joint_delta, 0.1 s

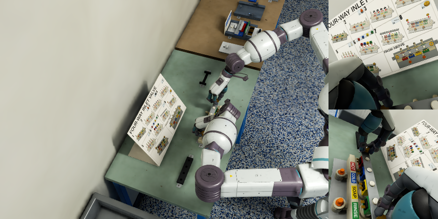R joints 117 64 -113 111 97 -36 -17, 655 -227 106, 3 2 -100, 53 84 3, 13, tips 20 39 152, 34 71 154, 9 73 154. L joints 111 29 -105 117 48 -91 113, 654 7 105, 3 2 -100, -94 -35 -4, 12, tips 25 -38 153, 35 -69 154, 9 -73 154. Torso joints 503. Base. Camera 334 975 1772, 28 -50 -82, -91 -40 -7

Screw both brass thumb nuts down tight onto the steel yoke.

R503511498545304498783487t505523492i497488495m499488495 L513533486522473587411488t500468488i496516493m499515493 B500500500
